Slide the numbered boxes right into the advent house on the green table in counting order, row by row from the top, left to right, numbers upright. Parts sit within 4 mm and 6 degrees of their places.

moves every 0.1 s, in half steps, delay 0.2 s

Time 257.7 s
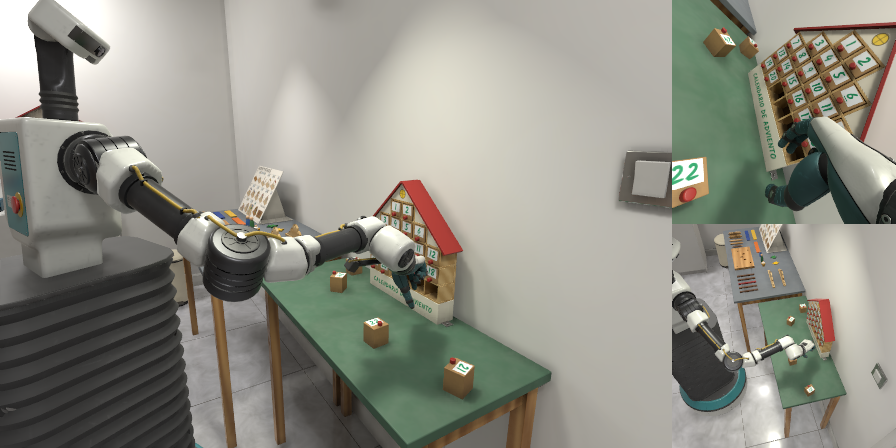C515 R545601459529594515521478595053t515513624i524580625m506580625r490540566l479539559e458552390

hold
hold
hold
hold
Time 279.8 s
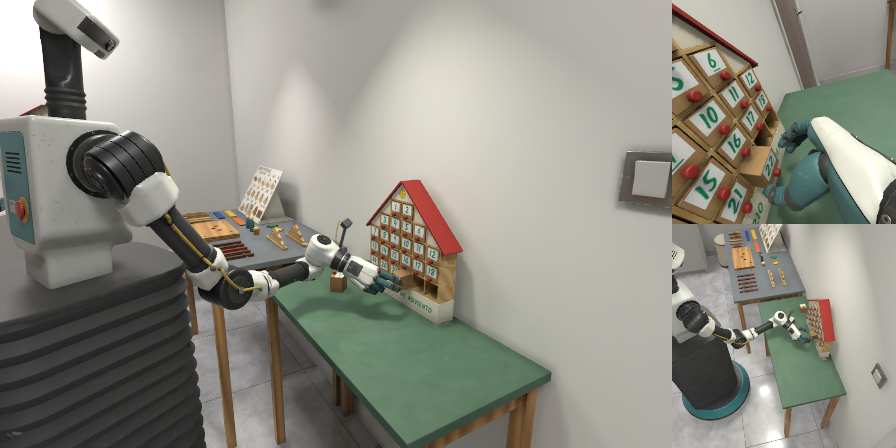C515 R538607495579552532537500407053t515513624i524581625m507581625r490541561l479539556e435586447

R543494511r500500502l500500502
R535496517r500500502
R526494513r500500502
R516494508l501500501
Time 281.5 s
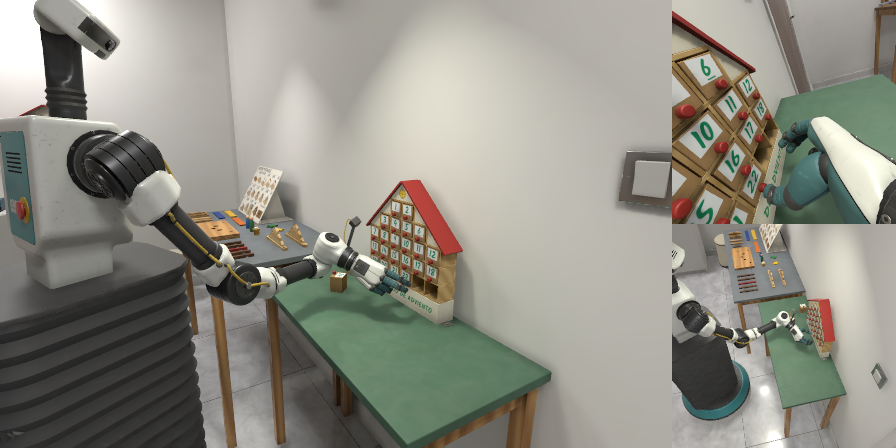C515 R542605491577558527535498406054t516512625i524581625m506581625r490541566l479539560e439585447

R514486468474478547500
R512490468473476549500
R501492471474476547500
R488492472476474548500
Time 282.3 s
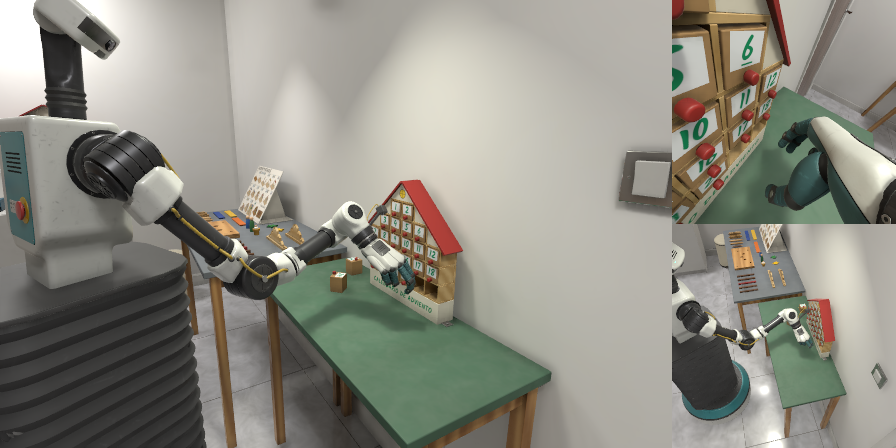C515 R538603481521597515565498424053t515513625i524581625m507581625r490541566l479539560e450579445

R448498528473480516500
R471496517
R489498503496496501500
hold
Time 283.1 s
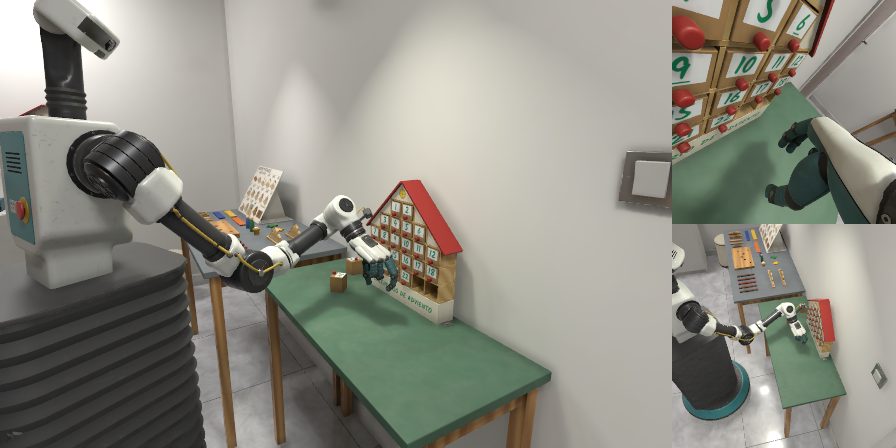C515 R528603485507600500575494434053t515513625i524581625m507581625r490541566l479539560e446579451

B505501535
B507502549
B509502561
B510503569
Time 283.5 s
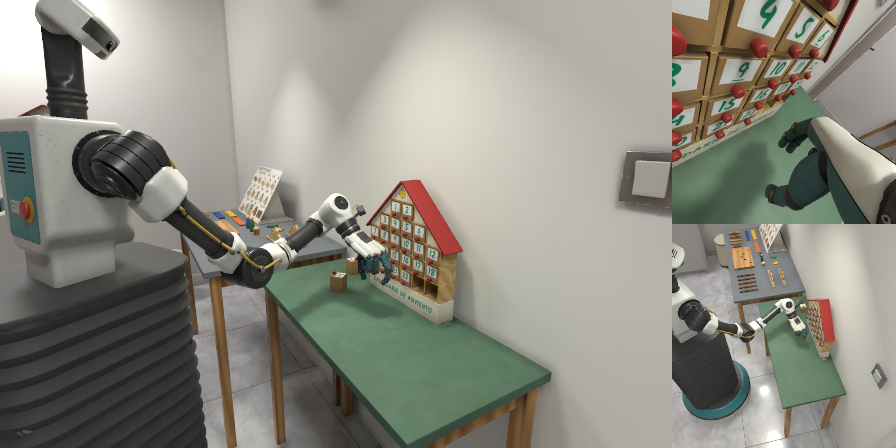C515 R525603497507600501580494440053t515513625i524581625m507581625r490541566l479539560e446578456

B511503575
B511503577
B510503575
B509503570
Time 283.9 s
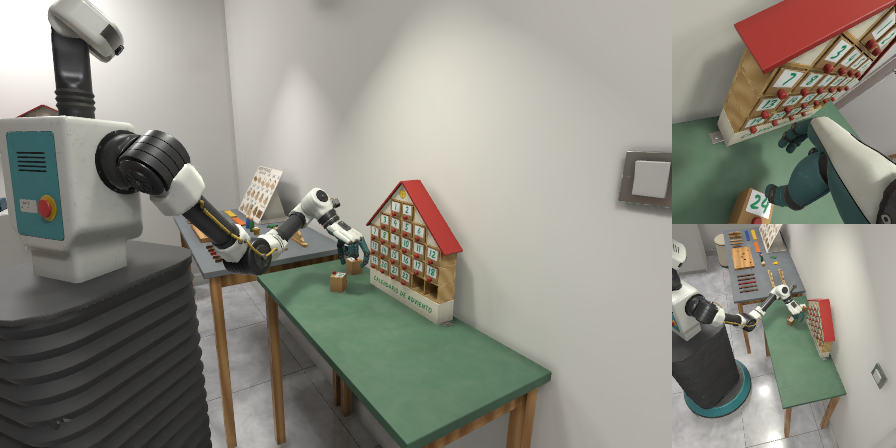C515 R510603533507600502590494457053t515513625i524581625m507581625r490541566l479539560e441578475

B509503564
B508502552
B506501539
B503500525
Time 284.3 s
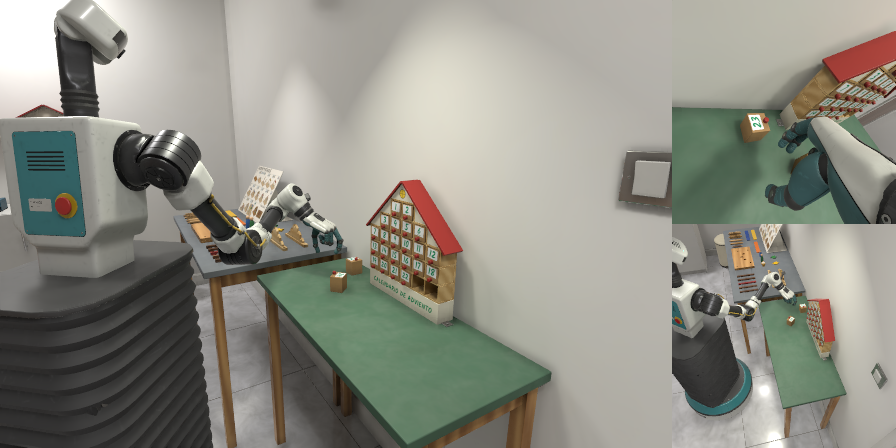C515 R489603563507600503597494476053t515513625i524581625m507581625r490541566l479539560e433579494

hold
hold
hold
hold
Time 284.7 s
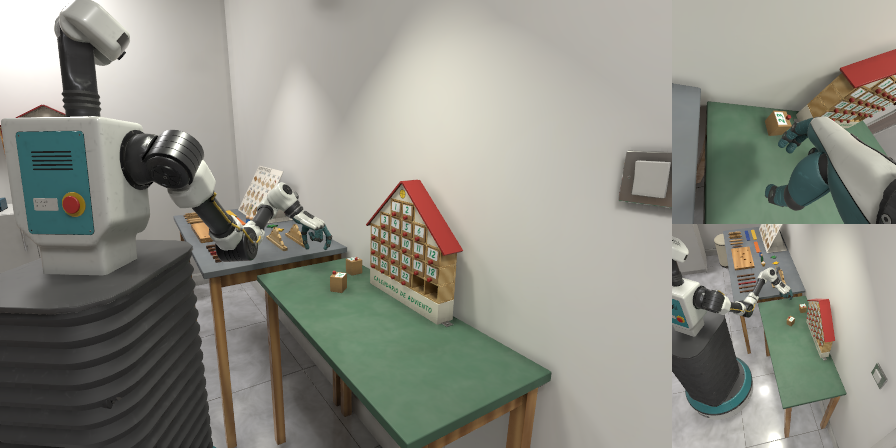C515 R482603571507600504598494482053t515513625i524581625m507581625r490541566l479539560e429579501

hold
R516496501490490499500
R535494501480480497500
R559492502469468497500
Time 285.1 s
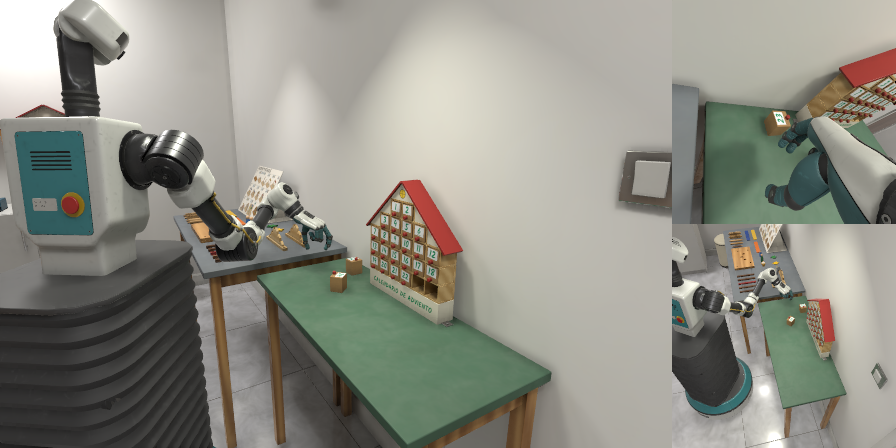C515 R483603571507600502598494483053t515513625i524581625m507581625r490541566l479539560e429578501

R571494502462462496500
R579496502456456496500
R579500502456454496500
R579506499456454496500
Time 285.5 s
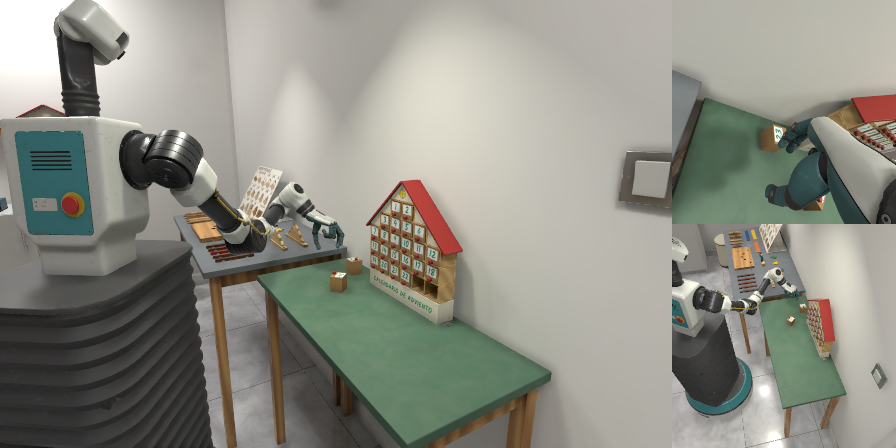C515 R494603571510598483599491505053t515513625i524581625m507581625r490541566l479539560e435574504

R576512497458454497500
R565518494463460497500
R548520494473466499500
R525514494484480499500
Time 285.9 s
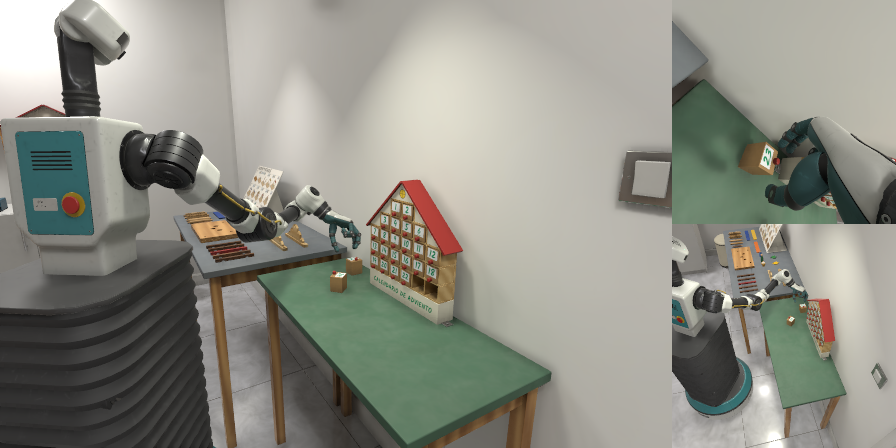C515 R510605570520589459593496537053t515513625i524581625m507581625r490541566l479539560e442566508

hold
hold
hold
hold
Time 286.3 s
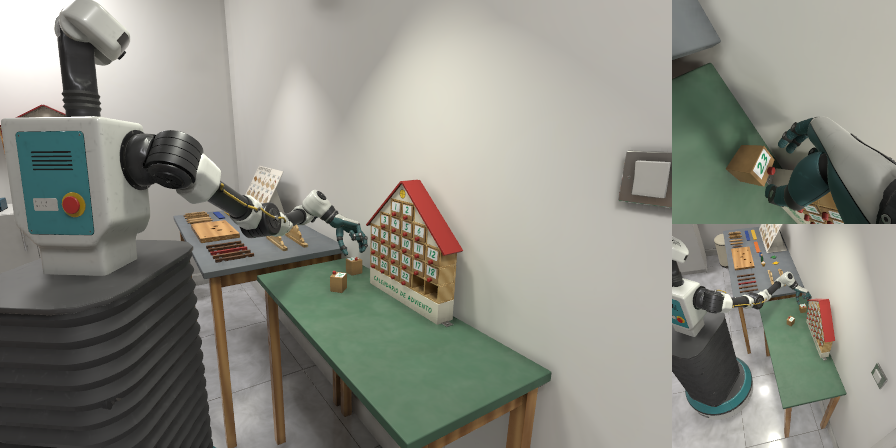C515 R516608570525585453588500548053t515513625i524581625m507581625r490541566l479539560e444563509

R497518494
R496538493500498500500
R496550493500498500500
R497544497t500505500i500495500m500495500
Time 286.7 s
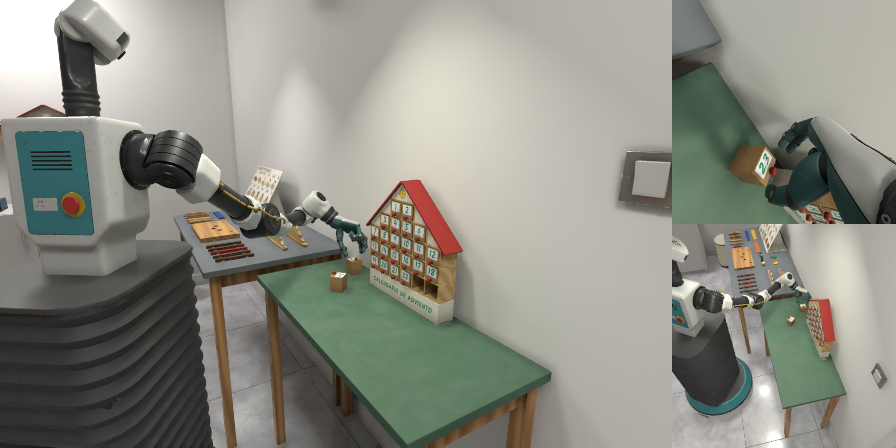C515 R515611569526585453588500548053t515513625i524581625m507581625r490541566l479539560e444564509

R499530499
R497516500i500495500m500495500
R497504497t500504500i500495500m500495500
R497500497t500500499i500495500m500495500
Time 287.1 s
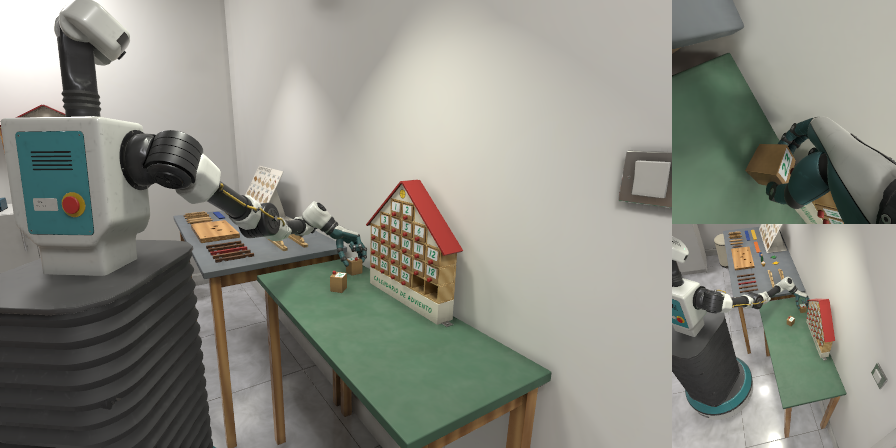C515 R516618569526585454587500549045t515516625i524577625m506577625r490541566l479539560e443563509

Rt500504499i500498499m500498499
R497494497t501512498i499497499m500497498r500500498l500500498
R497482497t502519497i499495499m500495498r500500497l500500497
R493468499501500499500t502518497i499493499m500493498l501500497
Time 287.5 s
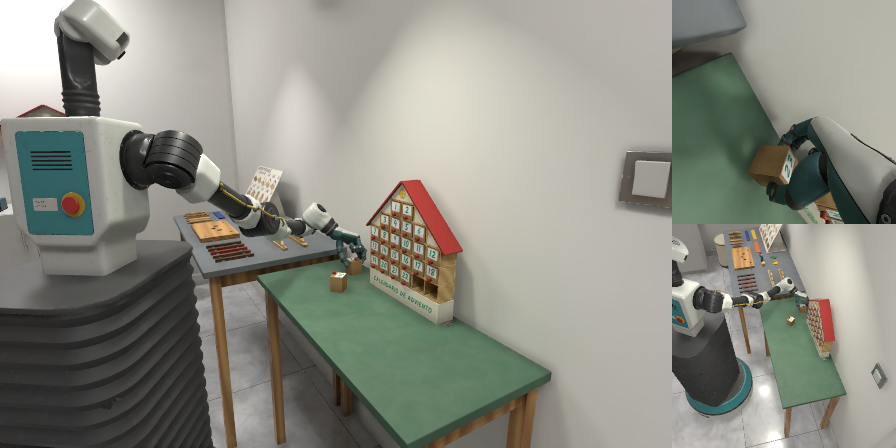C515 R515619569526585454587500549043t515516624i524574625m506574625r490541566l479539560e443563510

R473450499508508494500t501517497i499491499m499491498r500500497l501501497
R448440499517514491500i499490498r500500497
R425434496525518489500l500500498
R414434491531520486500r500500497l500500498
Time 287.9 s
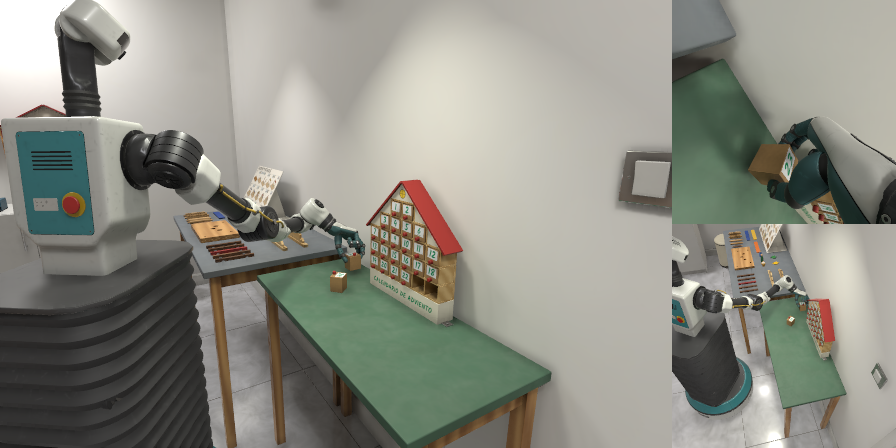C515 R513613569526586456589497546040t515519624i523575625m506574625r490541562l479539556e443566508

R408440485532522484500
R407444481532520487500i500492499m500492498r500501497l500501498
R416452479530518490500
R431462482525514491500
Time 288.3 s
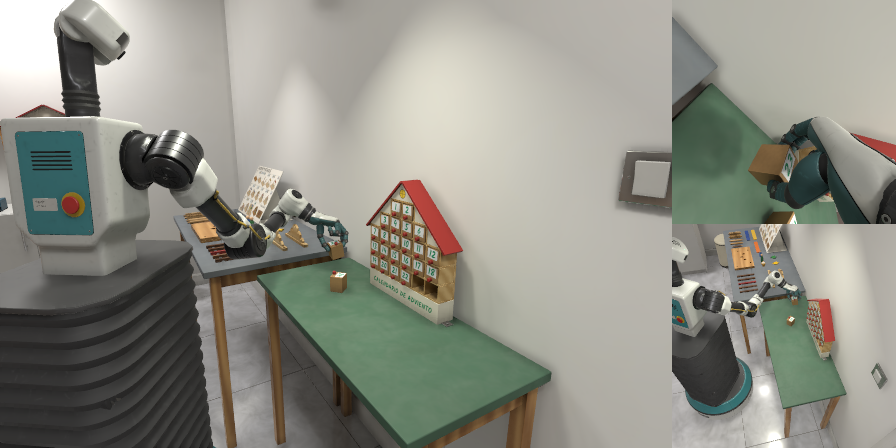C515 R496602568530591471593480532040t515519624i523574625m506574625r490540559l479540553e435577501

R457476489516510493500r499501498l500501499
R480488494
hold
hold
